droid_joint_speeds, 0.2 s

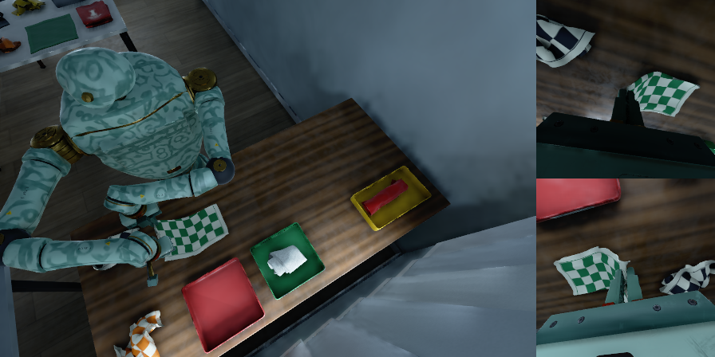R joints 111 31 -107 100 -108 96 37, 486 -137 146, -9 -2 -100, 0 -100 2, 7. L joints 91 -10 -86 95 116 -119 145, 363 -134 146, 9 -3 -100, -1 100 -3, 2. Torso joints 256. Base. Camera 763 118 1005, -37 21 -91, 50 87 0

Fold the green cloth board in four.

[0.11, -0.13, -0.01, -0.04, 0.00, 0.14, 0.02, 0.96, 0.08, 0.11, 0.07, 0.16, 0.03, 0.04, 0.04, 1.00, 0.000, 0.000, 0.000, 0.00]
